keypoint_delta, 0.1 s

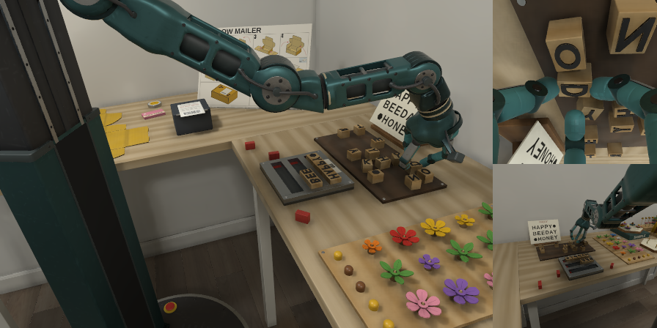R 353 428 722, -5 91 40, -92 -20 34, 27, tips 0 -24 152, 20 12 152, -16 9 150. Base. Camera 1317, -4 49 87, 100 9 0

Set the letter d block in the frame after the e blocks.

R500493500485498505513504495t500503499i495497498m500500500 B500500500
